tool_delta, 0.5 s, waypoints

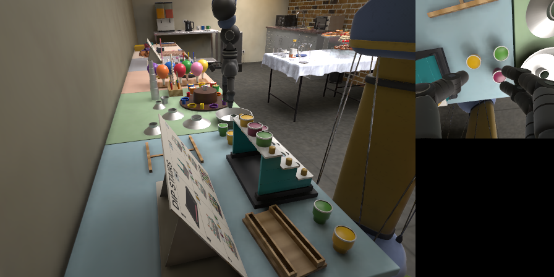R 86 344 991, 1 100 -1, -1 1 100, 56, tips 0 -40 177, 15 38 178, -15 39 178. Base. Camera 543, -1 47 88, 100 3 0

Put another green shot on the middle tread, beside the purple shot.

R523548589500501506501t500500500i500501500m500500500 B500500500
